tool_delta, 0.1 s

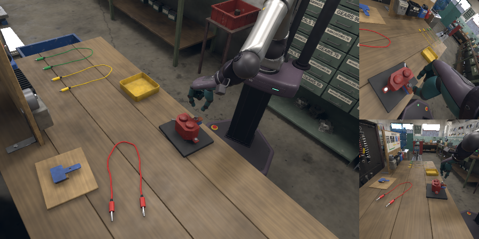R 122 603 677, 0 100 0, -87 0 50, 12, tips 15 28 124, 15 66 125, 6 44 75, -10 40 66, -21 39 59. Base. Camera 741, 7 71 71, 100 -9 0

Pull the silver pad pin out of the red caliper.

R500500516500500500501t500501500i500500500m500500500r500500500l500500500
